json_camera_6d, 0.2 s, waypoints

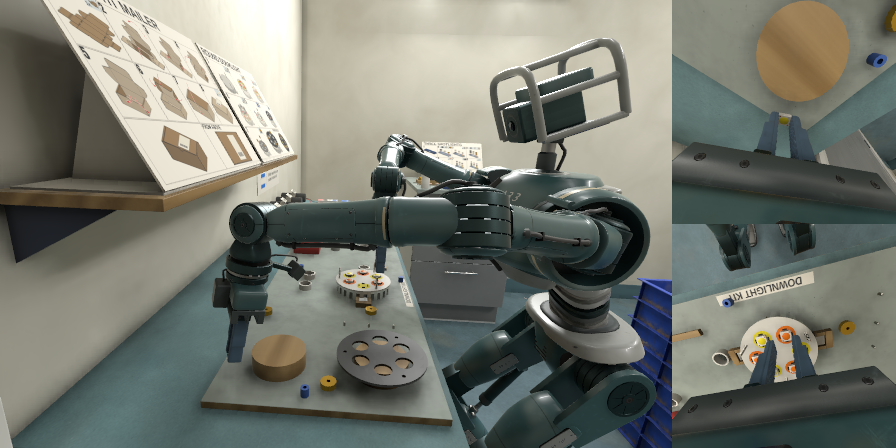R 107 101 853, -4 97 25, -6 25 -97, 23. L -161 199 555, -21 96 16, 37 23 -90, 16. Base. Camera 392, 3 -97 -25
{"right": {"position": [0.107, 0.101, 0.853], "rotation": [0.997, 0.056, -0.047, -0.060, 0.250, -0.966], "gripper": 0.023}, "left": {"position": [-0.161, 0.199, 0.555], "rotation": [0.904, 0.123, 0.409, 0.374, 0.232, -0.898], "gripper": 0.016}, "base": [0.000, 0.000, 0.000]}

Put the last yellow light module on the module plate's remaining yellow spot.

{"right": {"position": [0.100, 0.083, 0.873], "rotation": [0.997, 0.058, -0.056, -0.069, 0.249, -0.966], "gripper": 0.023}, "left": {"position": [-0.142, 0.179, 0.574], "rotation": [0.865, 0.090, 0.494, 0.465, 0.227, -0.856], "gripper": 0.010}, "base": [0.000, 0.000, 0.000]}
